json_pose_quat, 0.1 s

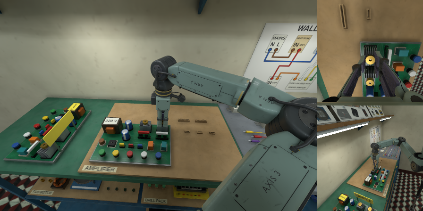R 661 16 90, 0 0 -100, -100 -1 0, 22. Base. Head 4 38. Camera 242 6 504, 79 5 -62, 7 -100 0
{"arm": {"position": [0.661, 0.016, 0.090], "rotation": [0.000, 0.712, -0.702, 0.001], "gripper": 0.022}, "base": [0.000, 0.000, 0.000], "head": [0.068, 0.663]}

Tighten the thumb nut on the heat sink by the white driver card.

{"arm": {"position": [0.661, 0.017, 0.090], "rotation": [0.001, 0.683, -0.730, 0.001], "gripper": 0.011}}
